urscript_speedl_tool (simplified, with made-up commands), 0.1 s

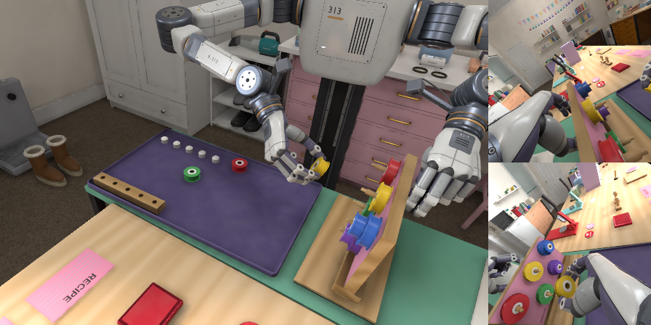R 165 387 506, 84 46 -29, -44 27 -86, 35, tips 15 20 124, 23 71 125, 6 69 125, -10 43 56, -22 42 51. L 317 373 401, -26 95 -18, 45 29 85, 46, tips 15 -16 124, 24 -77 126, 7 -77 125, -10 -40 66, -21 -39 59. Base. Camera 535, 3 60 80, 100 -6 0

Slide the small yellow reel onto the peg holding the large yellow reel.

right: speedl(in_tool([0.058, 0.019, -0.001, -0.04, 0.60, 0.37]), a=5)
right: rq_move(202)
right: set_thumb([0.000, 0.000, 0.000])
right: set_index([0.000, 0.000, 0.000])
right: set_middle([0.000, 0.000, 0.000])
right: set_ring([0.000, 0.000, 0.000])
right: set_little([0.000, 0.000, 0.000])
left: speedl(in_tool([0.000, 0.000, 0.000, 0.00, 0.00, 0.00]), a=5)
left: rq_move(133)
left: set_thumb([0.000, 0.000, 0.000])
left: set_index([0.000, 0.000, 0.000])
left: set_middle([0.000, 0.000, 0.000])
left: set_ring([0.000, 0.000, 0.000])
left: set_little([0.000, 0.000, 0.000])
set_base([0.000, 0.000, 0.00])
